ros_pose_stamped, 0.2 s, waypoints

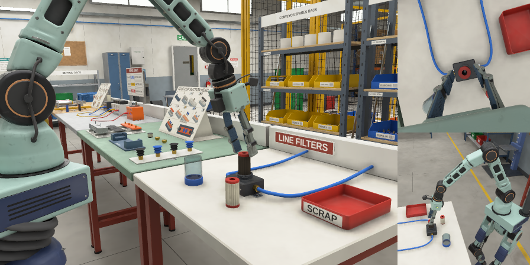R 505 -249 130, 28 -15 -95, -39 -92 3, 58. Base. Camera -289 -665 339, 80 58 -18, 58 -81 -3
pose: {position: {x: 0.5054, y: -0.2487, z: 0.1298}, orientation: {x: 0.968, y: -0.193, z: 0.153, w: 0.045}}
gripper: {position: 0.0578}
base: {forward: 0.0000, left: 0.0000, turn_left: 0.000}

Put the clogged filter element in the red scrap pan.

pose: {position: {x: 0.5056, y: -0.2498, z: 0.1052}, orientation: {x: 0.958, y: -0.229, z: 0.167, w: 0.045}}
base: {forward: 0.0000, left: 0.0001, turn_left: 0.000}
